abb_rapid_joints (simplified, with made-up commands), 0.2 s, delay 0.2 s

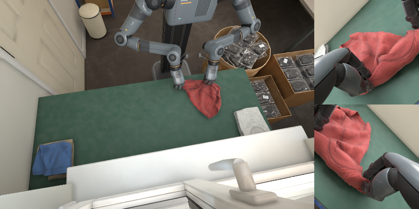R joints 4 47 -49 134 6 -76 56, 409 -116 31, -8 0 -100, 98 16 -8, 0, tips 18 44 121, 25 60 125, 6 58 125, -13 52 121. L joints 16 46 -60 130 6 -78 64, 419 69 31, -7 0 -100, -98 18 6, 0, tips 15 -35 124, 24 -52 125, 6 -51 127, -13 -48 121. Torso joints 645. Base. Camera 901 -366 974, -37 8 -93, 19 98 1
T_ROB_R: MoveAbsJ [4.2,47.4,-49.3,133.8,6.1,-76.3,56.2], v10, fine, tool0;
T_ROB_R: g_MoveTo 0.0;
T_ROB_R: Set_thumb [18.0,43.9,120.8];
T_ROB_R: Set_index [24.7,60.1,125.4];
T_ROB_R: Set_middle [5.6,57.7,124.7];
T_ROB_R: Set_ring [-13.0,51.7,121.0];
T_ROB_L: MoveAbsJ [16.2,45.7,-60.1,130.1,5.9,-78.2,64.3], v10, fine, tool0;
T_ROB_L: g_MoveTo 0.1;
T_ROB_L: Set_thumb [15.5,-35.3,124.4];
T_ROB_L: Set_index [23.9,-52.3,125.3];
T_ROB_L: Set_middle [5.6,-51.4,126.6];
T_ROB_L: Set_ring [-12.7,-48.1,120.6];
Set_torso [644.7];
Set_base [0.0,0.0,0.0];

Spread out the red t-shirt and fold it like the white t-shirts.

T_ROB_R: MoveAbsJ [3.5,47.8,-49.6,134.3,5.2,-75.9,56.2], v20, fine, tool0;
T_ROB_R: g_MoveTo 43.7;
T_ROB_R: Set_thumb [17.0,13.6,123.6];
T_ROB_R: Set_index [26.8,77.0,124.1];
T_ROB_R: Set_middle [5.6,77.6,124.0];
T_ROB_R: Set_ring [-14.8,69.4,120.7];
T_ROB_L: MoveAbsJ [15.7,45.8,-60.3,130.5,5.6,-78.2,64.5], v20, fine, tool0;
T_ROB_L: g_MoveTo 42.7;
T_ROB_L: Set_thumb [17.1,-14.8,123.0];
T_ROB_L: Set_index [26.4,-76.9,124.0];
T_ROB_L: Set_middle [5.6,-76.0,123.9];
T_ROB_L: Set_ring [-15.5,-76.2,120.8];
Set_base [-0.1,0.0,0.0];
